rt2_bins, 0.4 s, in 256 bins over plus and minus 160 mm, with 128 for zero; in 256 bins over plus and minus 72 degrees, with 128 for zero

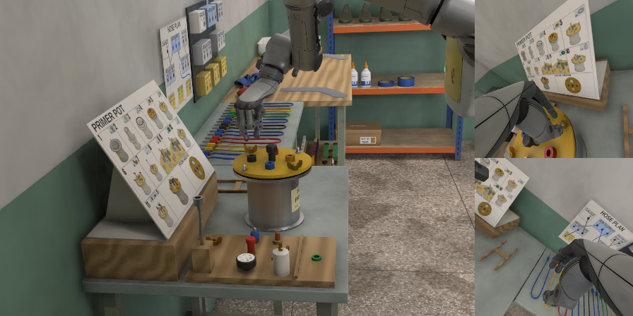R 563 -372 302, 0 0 -100, 100 1 0, 44, tips 14 20 134, 26 81 135, 7 81 136, -11 44 71. L 618 -23 214, -1 1 -100, -66 -75 0, 6, tips 16 -34 135, 17 -67 135, 7 -47 80, -11 -43 71. Base. Camera 365 1463 687, 18 -92 -34, -98 -17 -6

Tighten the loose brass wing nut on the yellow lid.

0 128 128 128 128 128 128 145 128 128 128 128 128 128 128 128 128 128 128 128 128 128 124 128 128 130 239 128 128 128 128 128 128 128 128 128 128 128 128 128 128 128
